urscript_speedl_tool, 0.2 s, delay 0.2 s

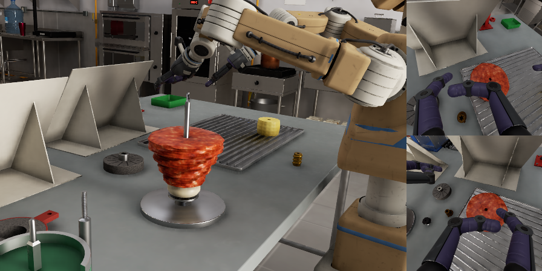R 26 201 1328, -74 67 -3, 10 15 98, 6, tips 0 29 105, 0 51 147. L -85 199 1255, -39 61 69, 80 -14 58, 5, tips 0 -29 105, 0 -51 147. Base. Camera 1267, 2 27 96, 100 -6 0

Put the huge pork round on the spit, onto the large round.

speedl(in_tool([-0.046, 0.149, 0.126, -0.24, 0.14, 0.29]), a=5) # right
rq_move(244) # right
set_thumb([0.000, 0.000, 0.000]) # right
set_index([0.000, 0.000, 0.000]) # right
speedl(in_tool([-0.101, 0.051, 0.145, 0.10, 0.06, -0.18]), a=5) # left
rq_move(243) # left
set_thumb([0.000, 0.000, 0.000]) # left
set_index([0.000, 0.000, 0.000]) # left
set_base([0.000, 0.000, 0.00])
